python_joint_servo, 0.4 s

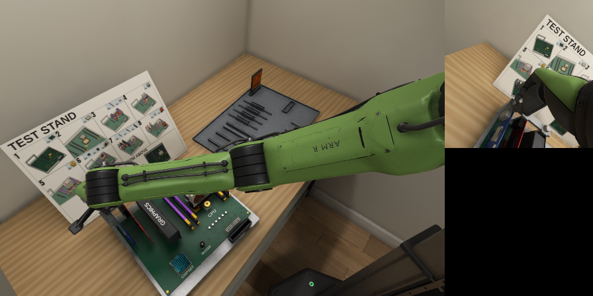R joints 25 32 63 -67 52, 557 -517 112, 0 0 -100, 48 -87 0, 2, tips 14 34 125, 18 57 126, 6 45 70, -10 41 63. Torso joints 847. Base. Camera 390 -117 730, -25 -57 -78, -91 41 0
arm.servo_j([0.444, 0.559, 1.099, -1.176, 0.916])
arm.gripper.move(0.002)
arm.move_thumb(0.014, 0.034, 0.125)
arm.move_index(0.018, 0.057, 0.126)
arm.move_middle(0.006, 0.045, 0.070)
arm.move_ring(-0.010, 0.041, 0.063)
torso.move(0.847)
base.move(0.000, 0.000, 0.000)

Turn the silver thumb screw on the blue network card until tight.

arm.servo_j([0.444, 0.559, 1.100, -1.175, 0.917])
arm.gripper.move(0.008)
arm.move_thumb(0.014, 0.030, 0.125)
arm.move_index(0.017, 0.063, 0.126)
arm.move_middle(0.006, 0.045, 0.069)
